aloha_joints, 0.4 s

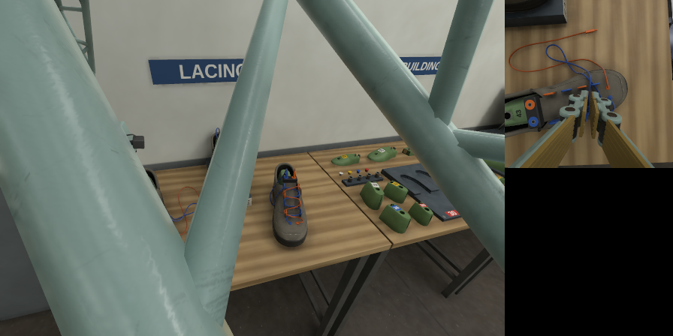R joints -26 49 85 -14 51 136, 836 319 115, 2 -20 -98, -98 19 -6, 5. Torso joints 162. Camera 305 176 585, 79 -25 -56, -28 -96 3
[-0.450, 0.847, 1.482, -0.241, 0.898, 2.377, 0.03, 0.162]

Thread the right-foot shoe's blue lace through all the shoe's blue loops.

[-0.419, 0.823, 1.529, -0.153, 0.817, 2.295, 0.11, 0.162]
